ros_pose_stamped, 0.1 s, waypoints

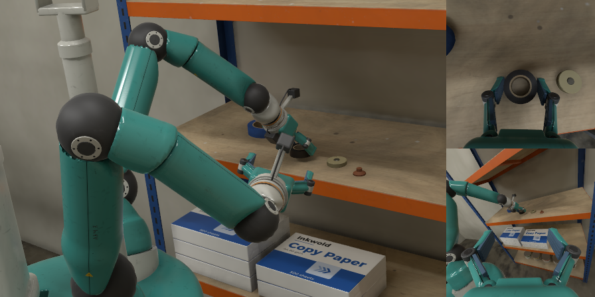R 393 -66 1153, 34 94 -7, 88 -34 -33, 96. L 533 458 978, 52 39 -77, 60 -80 0, 60. Camera 213 -1229 1653, 6 93 -36, 99 -11 -11
right_pose: {position: {x: 0.3928, y: -0.0659, z: 1.1529}, orientation: {x: -0.660, y: -0.315, z: -0.483, w: 0.481}}
right_gripper: {position: 0.0960}
left_pose: {position: {x: 0.5331, y: 0.4578, z: 0.9777}, orientation: {x: -0.891, y: -0.298, z: -0.325, w: 0.107}}
left_gripper: {position: 0.0605}

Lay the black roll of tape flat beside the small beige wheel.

right_pose: {position: {x: 0.3922, y: -0.0660, z: 1.1536}, orientation: {x: -0.660, y: -0.315, z: -0.483, w: 0.481}}
left_pose: {position: {x: 0.5339, y: 0.4588, z: 0.9677}, orientation: {x: -0.891, y: -0.299, z: -0.326, w: 0.108}}
left_gripper: {position: 0.0510}
